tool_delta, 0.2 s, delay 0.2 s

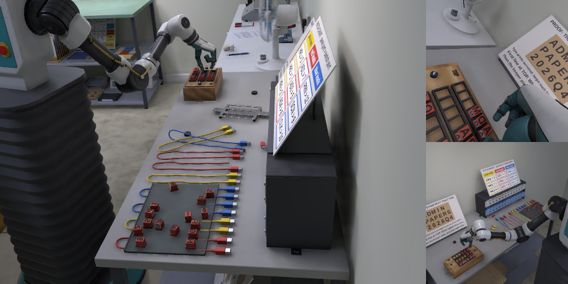R -65 607 1771, 1 100 0, 93 -1 37, 13, tips 15 27 124, 15 67 125, 7 43 73, -10 40 65, -22 39 59. Base. Camera 1570, -3 48 88, 100 7 0

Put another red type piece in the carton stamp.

R462461500501500418499t500500500i500499500m500500501r500500501l501500499 B500500500
